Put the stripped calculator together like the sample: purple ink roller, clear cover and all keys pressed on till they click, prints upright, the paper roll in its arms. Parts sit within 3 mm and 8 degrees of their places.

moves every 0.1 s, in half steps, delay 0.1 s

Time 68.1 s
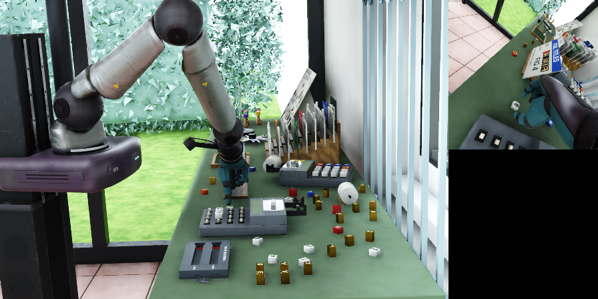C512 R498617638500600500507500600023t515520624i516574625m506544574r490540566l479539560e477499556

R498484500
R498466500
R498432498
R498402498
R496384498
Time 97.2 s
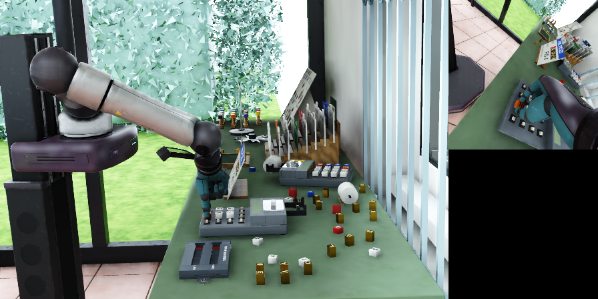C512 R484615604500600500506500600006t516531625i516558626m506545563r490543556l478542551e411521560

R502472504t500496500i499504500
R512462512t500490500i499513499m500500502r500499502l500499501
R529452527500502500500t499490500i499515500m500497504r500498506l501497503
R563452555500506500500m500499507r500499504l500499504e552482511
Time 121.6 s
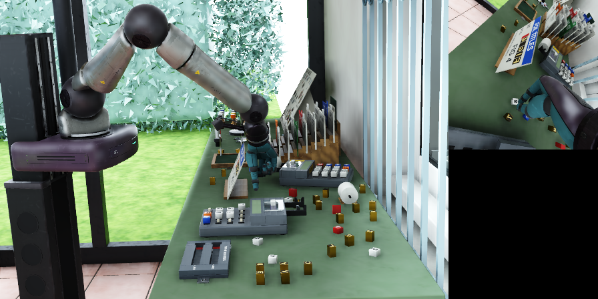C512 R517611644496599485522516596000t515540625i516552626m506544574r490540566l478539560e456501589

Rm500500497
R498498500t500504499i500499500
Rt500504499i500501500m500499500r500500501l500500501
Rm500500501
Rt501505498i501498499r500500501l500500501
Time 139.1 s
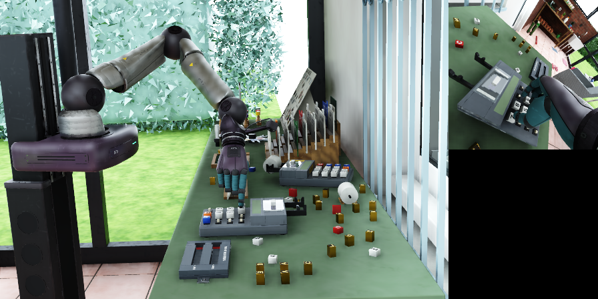C512 R506608611500600499493499400026t515518625i515575625m507544572r490540564l478540558e461514703

R576470594490540502500t500501500i500499500r500500502
R596494618488550504500r500501501l501499501
R603512630486556504500
R603526632486558506500
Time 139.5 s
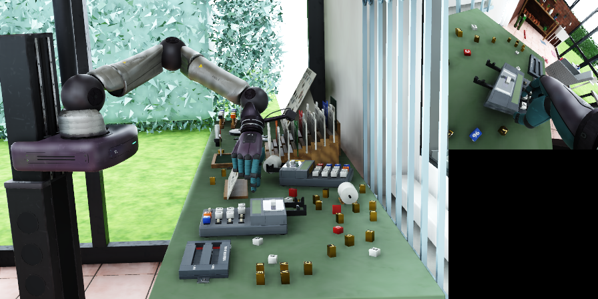C512 R519605627498600494471494405025t515519625i515574625m507544574r490540566l479540559e460526709

R603534630486556506500l500499501e561596459
R596542620490552506500e571588437
R582546604492546506500e578582422
R557546573496534504500
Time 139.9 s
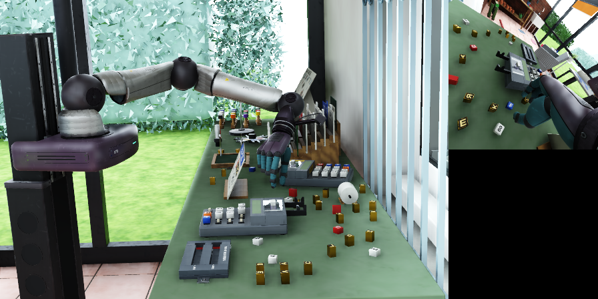C512 R535611646493599488445486417024t515519625i515574625m507544574r490540566l478539560e470540702

R533540543498520504500
R514528520
R506516508502504500500
hold
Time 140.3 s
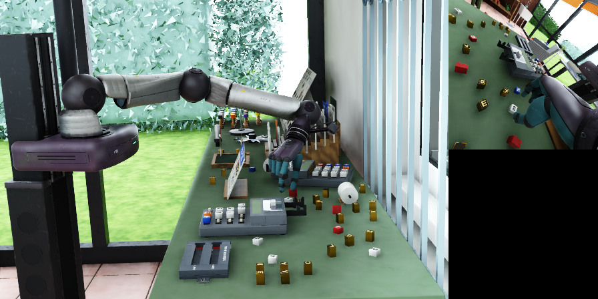C512 R539616652490599487439484423024t515519625i515574625m507544574r490540566l478539560e475545696

hold
R498500498
hold
R498500498t500505500i500495500
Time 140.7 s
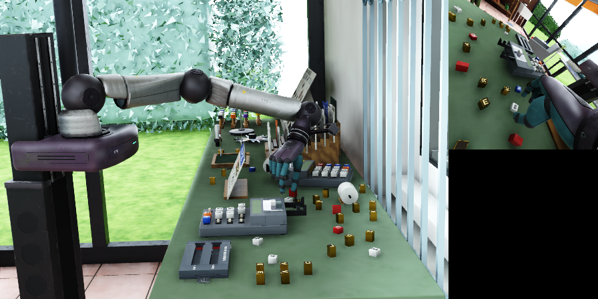C512 R539616652490599488438484423024t515519625i515574625m507544574r490540566l478539560e475546695

R498512498
R498526498t500505500i500495500
R496534498t500505500i500495500
R498532498t500505500i500495500
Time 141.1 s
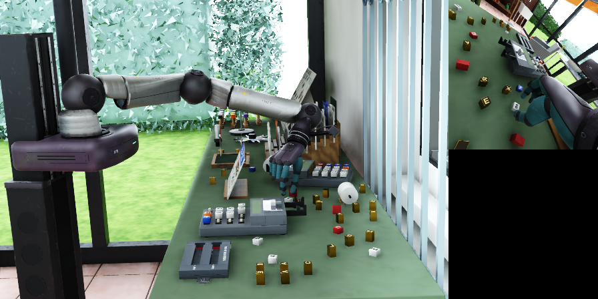C512 R539619652490599488438484423016t516525625i515568626m507544574r490540566l478539560e476547694

R498522498t500505500i500495500
R498512498t499505500i500495500
Rt499505500i500495500
Rt499505500i500494500
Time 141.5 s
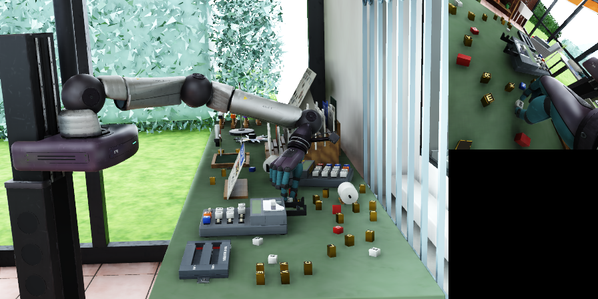C512 R539622652490599488438484423008t515530625i515563626m507544574r490540566l478539560e476549694

Rt500501500i500498500
Rt501505498i501495498r500500499l501501499
Rt502509497i502491497m500500497r500500497l501501498
R498500498t502512496i502488496l501500497
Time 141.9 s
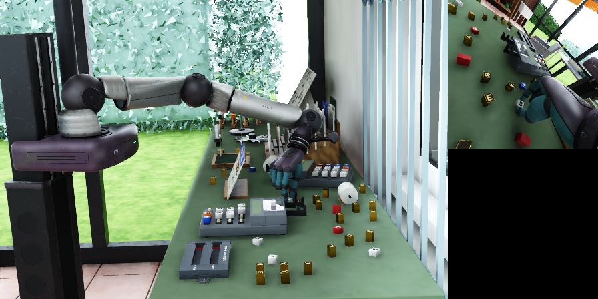C512 R539622652490599488438484423006t515532625i515561626m507544574r490540566l479539559e476549694

Rm500500497r500500497l501500497
Rt501512497m500500497r500500497
R496496498m500500497r500500497l500500498
R494484496m500500497r500500497l500500498
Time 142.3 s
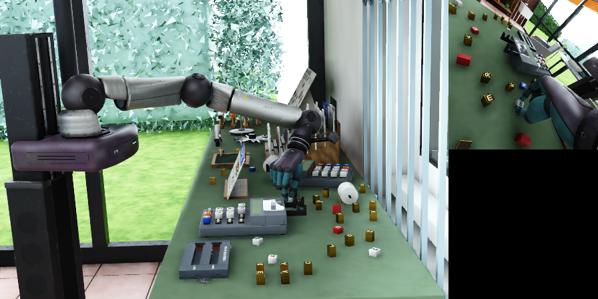C512 R539623652490599488438484423005t515533624i516561625m507544570r490540562l479539556e476549694

R488470492500496500500
R464452475500488500500m500500497r500501497l500501498
R435440455500480500500
R405438434500470500500e418442592
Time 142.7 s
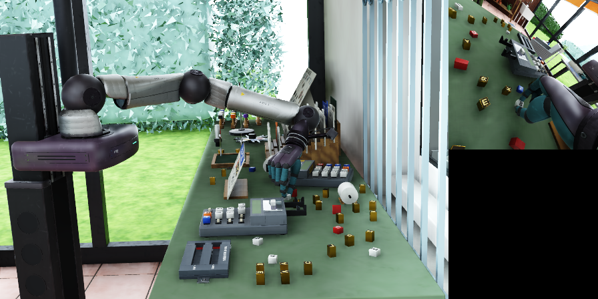C512 R537618650490599488441485421005t515533624i516561625m507544567r490541559l479540553e474546696

R386442420498464500500m500500497r500501498l500501498e408442592
R376450412498460500500e408450582
R372456407498460500500
R370462405498458500500m500501499r499501499l500501499
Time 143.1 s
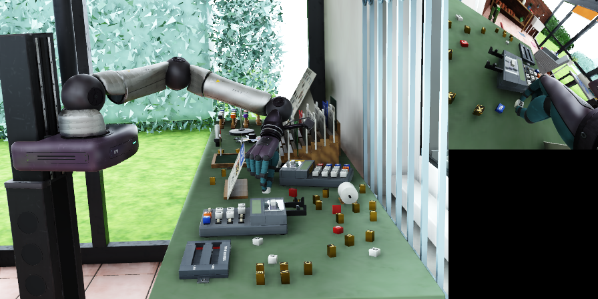C512 R521610638493599487456485411005t515533624i516561625m507544564r490542557l478541551e462537710

R368468405498458500500
R366474403498458500500
R368480405498458500500
R376494412498462500500
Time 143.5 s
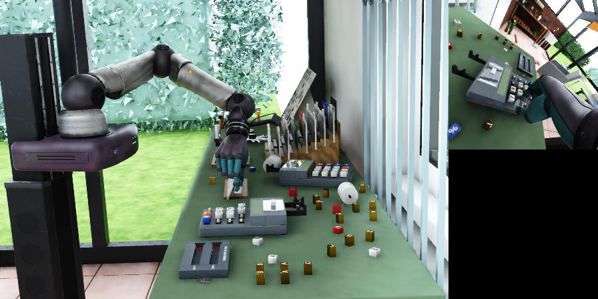C512 R502605624497599486477485404005t515533624i516561625m507545563r490542556l478542551e450527717

R392508422498466500500
R421520444498476502500
R451526465498484500500
R474520483
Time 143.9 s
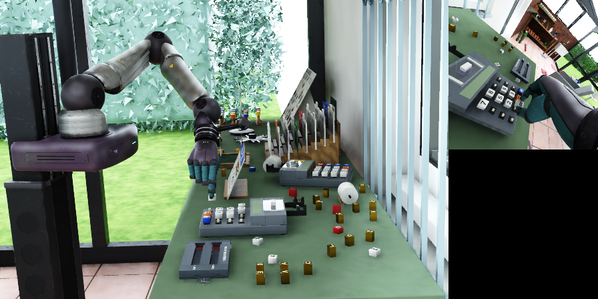C512 R485607612499599485495485401005t515533624i516561625m507545563r490542556l478542551e448517715

hold
R496504498500500500500
hold
hold
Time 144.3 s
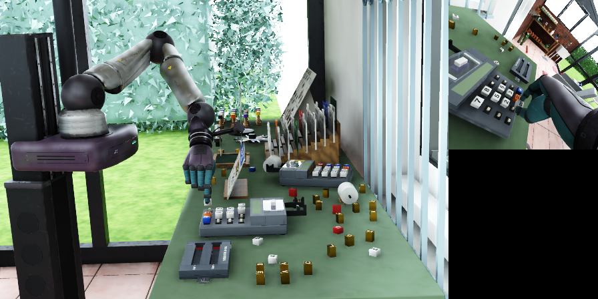C512 R484608611500599484496484401005t515533624i516561625m507545563r490542556l478542551e449517715

R498500498
R498502498t501513496i502487496r500501500
R496512498500502500500t501516494i503484494
R496522498t501517494i503483494
R498528498500504500500i503482494
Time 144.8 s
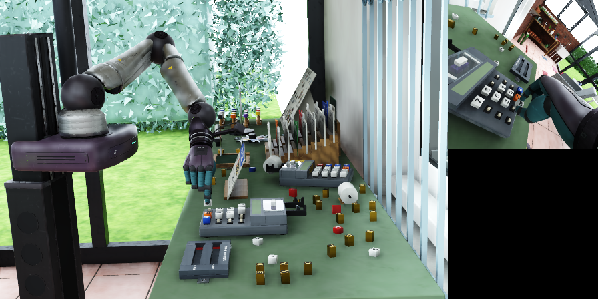C512 R484609611499599484495484401005t515533624i516561625m507545563r490543556l478542551e450518714

R498528498
R498526498
R498524500
R498524500t501506498i500494497
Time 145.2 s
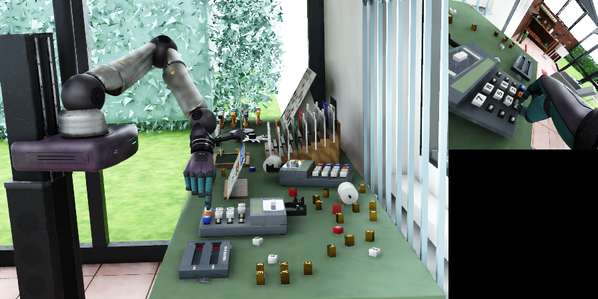C512 R484613611499599484494484402000t515541622i517553624m507545563r490543556l478542551e451521714

R498528502t501499501i500499500m500500501r500500501l501499501
Rm499499503r500499503l501499503
Rm499499504l501499503
R498512504m500499504r500499503l500499503
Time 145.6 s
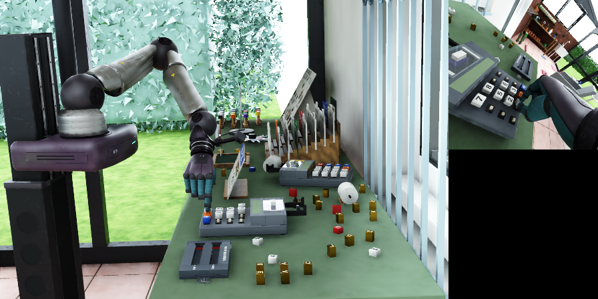C512 R484614610499599483494483402000t515541622i516558625m507545564r490543557l478541552e452522714

R498506504
R498504504
Rm500500501r500500501l501500501
Ri500494498
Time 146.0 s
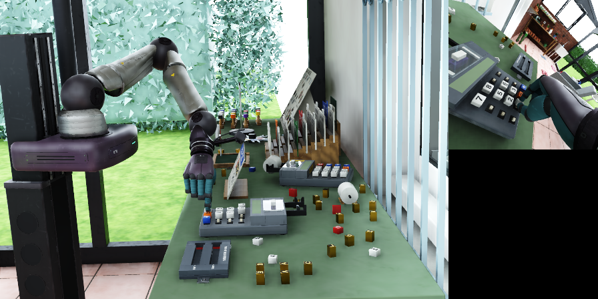C512 R484614610499599483494483402000t516541622i517559625m507544568r490542560l478540555e451522715

hold
hold
Ri501497499
R498508502i501500500
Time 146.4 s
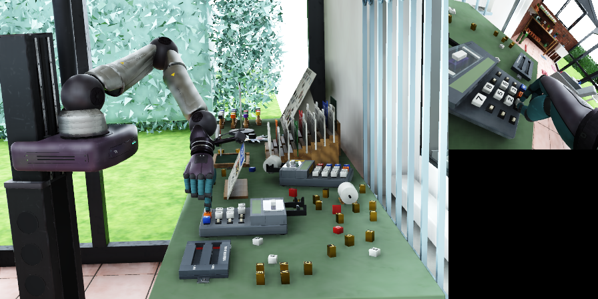C512 R484614610499599484494484402000t516540623i516559625m507544568r490542561l479540555e451521714

Rt500498500i500502500
R500506502t500495500i500504500
R500502502
R498496502504500500500
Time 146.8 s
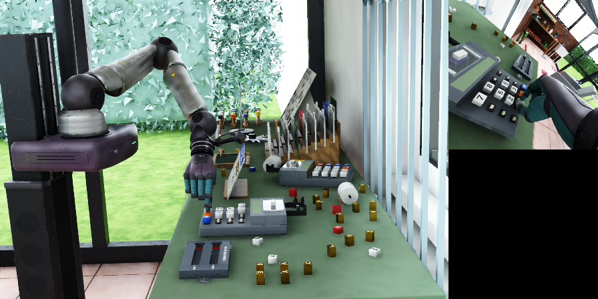C512 R484614611499599484494484402000t516537623i516562625m507544568r490542561l479540555e451521714

R498484496520500498500
R498474492532500499500i499500500
R498474490532500497500
Rt500498501m500500502r500499502l500499501
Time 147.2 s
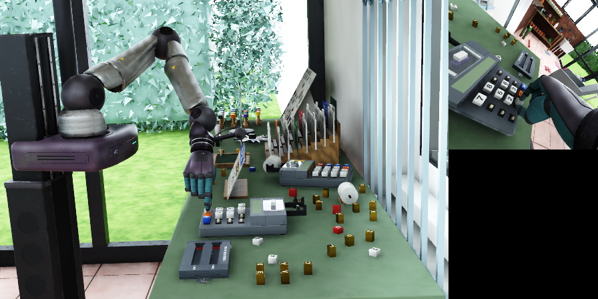C512 R484612611499600496494496400003t516536622i516564625m507544568r490542561l479540555e456508705

Rt500496501m500499503r500500502l500500502
Rt500495501m500499503r500500502l500500502
R498498498m500500502r500500502l500500502
Rm500500502r500500502l500500502
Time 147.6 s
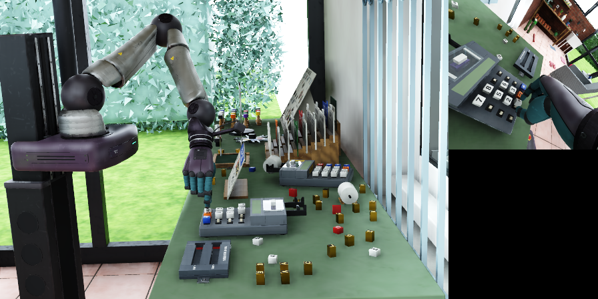C512 R484611611500600500494500400007t516531624i515564625m507543571r490541563l478540557e456504702

hold
R498502496t500499501m499500502r500499501
R498506494i500501501m499501502r500499501l501499501
R498508496
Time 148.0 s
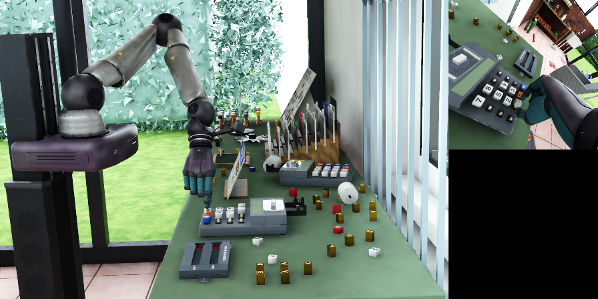C512 R484611610500600500494500400008t515530624i515564625m506543573r490541565l478540559e456504702

R498508498r500500501
R498506504
R498504506
R498502510
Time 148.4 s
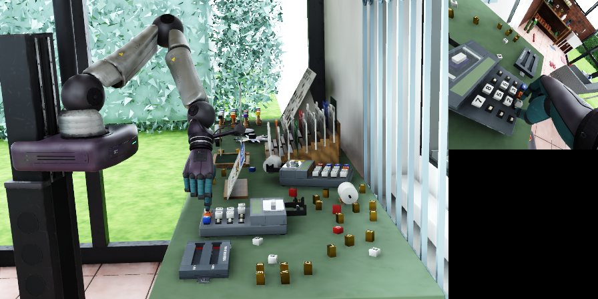C512 R484612610500600500494500400010t515529625i515565626m506544574r490540566l479539560e457505702

R498500510
R498500510
R500498510
R500498510
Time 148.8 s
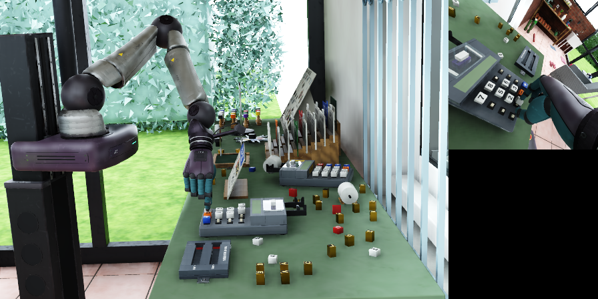C512 R484612612500600500494500400010t515529625i515565626m506544574r490540566l479539560e456505703

R500498510i500499499
R500500510
R498500510
R498498506i499500500
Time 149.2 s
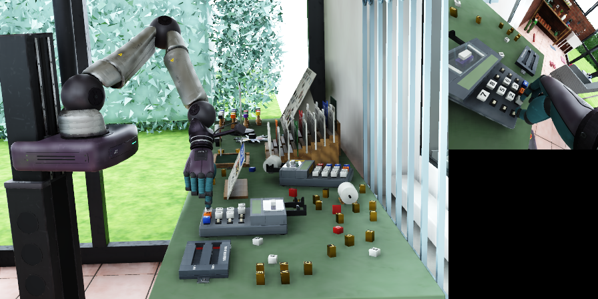C512 R485612614500600500494500400009t515529625i516564625m506544575r490540566l479539560e455506705

R498496504
R498492498
R498490492
R496490480502498500500
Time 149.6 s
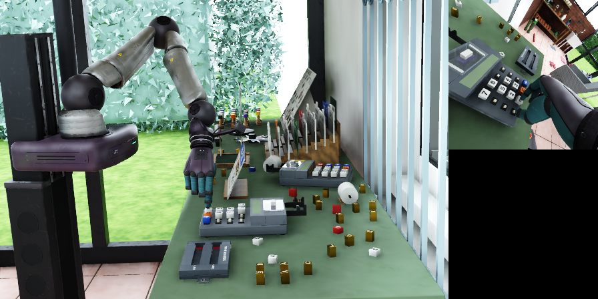C512 R485611614500600500494500400009t515529625i515564625m506544575r490540566l479539560e454505705

R495492470
R495496474500496500500
R494498482500498500500
hold
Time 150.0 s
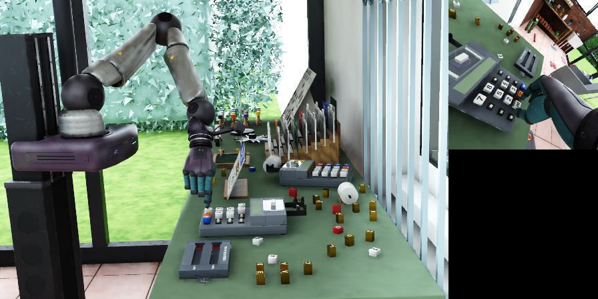C512 R484610611500600500495500400009t515529625i515564625m506544575r490540566l479539560e456503702

hold
hold
R498502498t500506500i501495500
R498506498
R498508500
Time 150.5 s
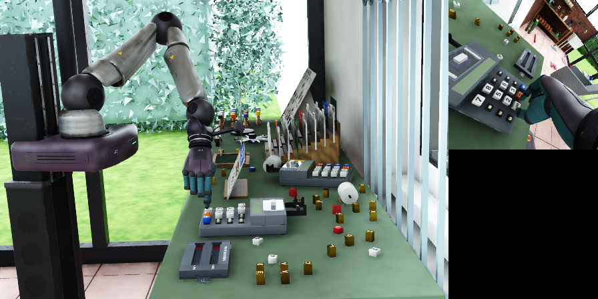C512 R484611610500600500495500400006t515532625i516562625m506544575r490540566l479539560e457503701

R498508500t500510497i501491497m500500499r500500499l500500499
R498508500t500501500i500499500r500499500l500501500
R498510498t501511497i501490497m500500498r500500499l500500499
R498512498t502517493i503484493m500500497r500500497l500500497
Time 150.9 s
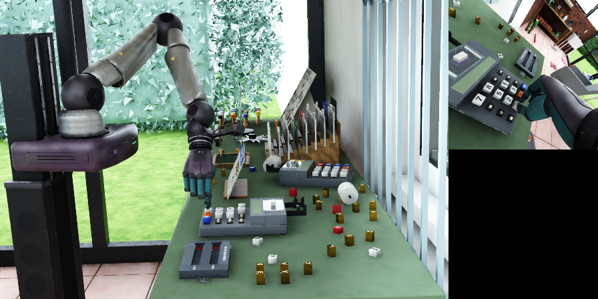C512 R484612611500600500495500400000t515539623i517555624m506544574r490540566l479539559e457504701

R498512498t499496501i499503501m500500501r500500501l500500501
R498516500i499506502l500500501
R498518500t499492502r500500502
R498518502t500491502
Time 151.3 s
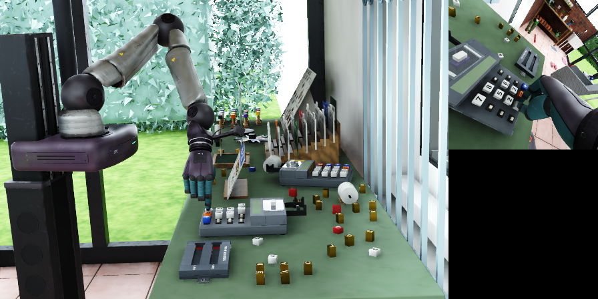C512 R484613610500600500495500400000t515543622i516556625m506544574r490540566l479539559e458504701

Rt500489503
Rt500488504
Rt500486504
Rt500485504
Rt500483505
Rt500475504i499507500
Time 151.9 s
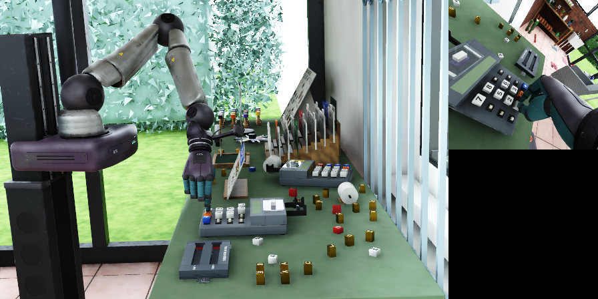C512 R484613610501600500495500400000t515542622i516558625m506544574r490540566l478539559e458504700

R498508502t501462503i499516500
R498498502t501458502e494508512
R498488504t501456501i499515501
R498472500t500492499i499515501
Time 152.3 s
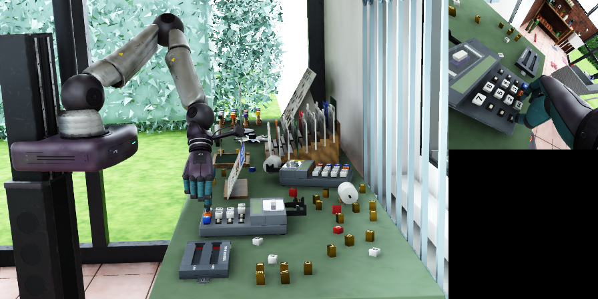C512 R484613611500600500495500400037t516504625i516567625m506544574r490540566l478539559e457504701

R500448500500498500500t499513500i499514501
R506424510500496500500t499518500i499504500
R523404538500486498500t500512500i500497500
R543394571500478496500t500506500i500495500
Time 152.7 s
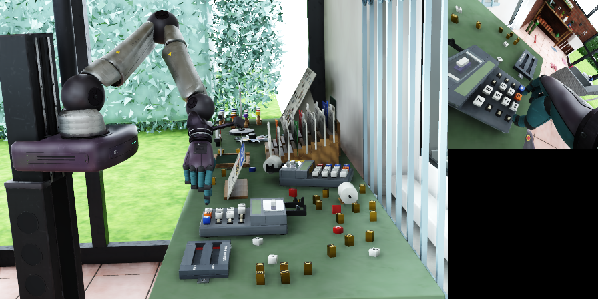C512 R485603612500600500497500400029t515517624i515578625m506544574r490540566l478539559e451500704

R564404603500466494500
R578422626500458494500
R587446640500454494500
R593464648502452494500
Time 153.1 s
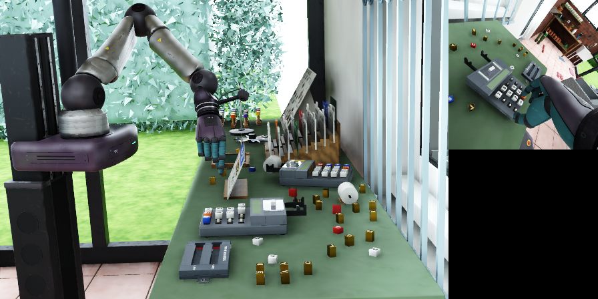C512 R496590630503600500517500401025t515519625i515575625m506544574r490540566l478539559e433495711

R595478650502450494500
R595486652504450492500
R595492652504450492500
R595498652504450492500
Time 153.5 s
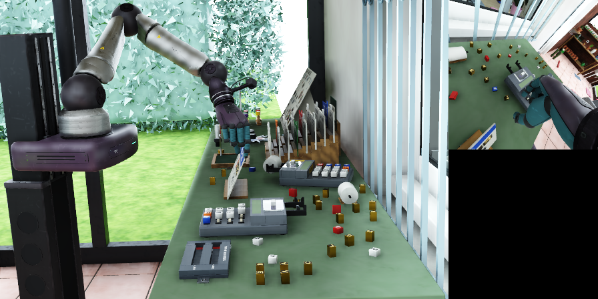C512 R510587650506600502539500408025t515519625i515575625m506544574r490540566l478539559e427495713

R595502652504450494500e500510506
R595504652506450494500e512512504
R595508652506450494500
R595510650506450494500
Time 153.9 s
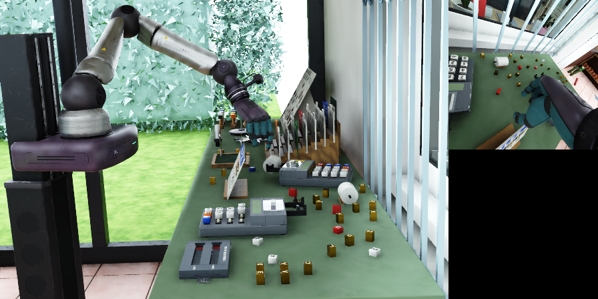C512 R527588677507600507565500424025t515519625i515575625m506544574r490540566l478539559e427497715

R597514650506450494500
R597516650508450494500
R595520650508450494500
R595524648508450494500
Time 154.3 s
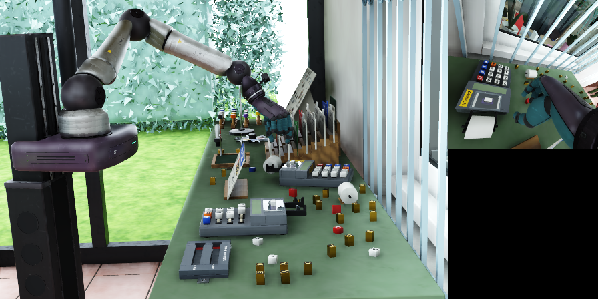C512 R540590698507599511581500441025t515519625i515575625m506544574r490540566l478539559e432499714

R595530648508450494500
R595540644508452496500
R591556640508454496500
R585574630508456498500
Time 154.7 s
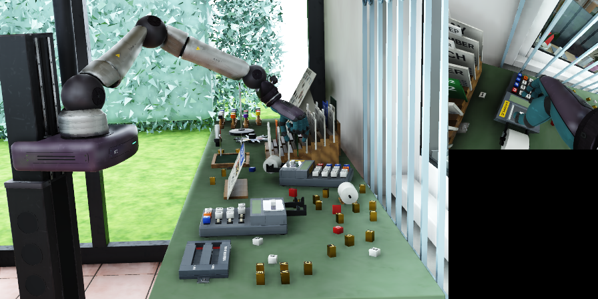C512 R557596724505599516594500467025t515519625i515575625m506544574r490540566l478539559e447507711

R568594603508464498500
R551604575506474498500e570610489
R529594543504484498500
R514572520
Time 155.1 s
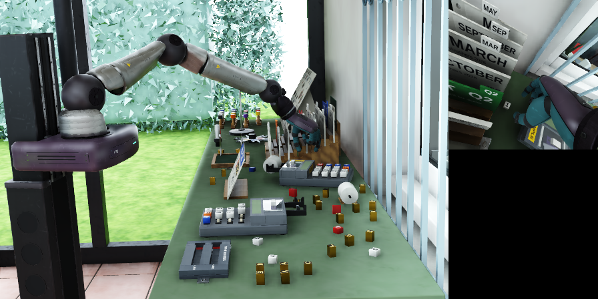C512 R566611738503598520599501483025t515519625i515575625m506544574r490540566l478539559e459522709

R504544506
hold
R498508498
hold
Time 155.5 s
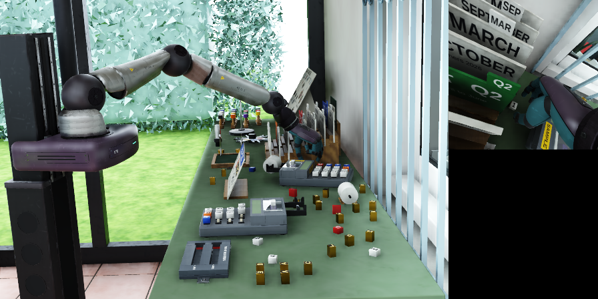C512 R567617739503598520599500485025t515519625i515575625m506544574r490540566l478539559e461527709

hold
hold
R500512508t500504500i500495500
R500526514500502500500
R500534516t500505500i500495500
